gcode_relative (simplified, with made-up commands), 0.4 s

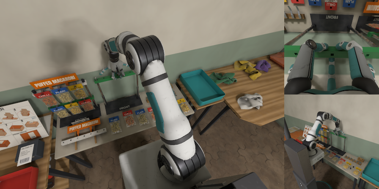R 715 106 356, 10 0 -99, 79 60 8, 91, tips 0 -29 146, 29 -7 146, 69 95 130, -8 12 150, -112 -36 129. Base. Camera 14 163 1007, 57 -20 -79, -33 -94 0

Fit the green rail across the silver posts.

G91 G1 X0.4 Y-0.3 Z-33.0 A0.0 B0.0 C0.0 S76.1
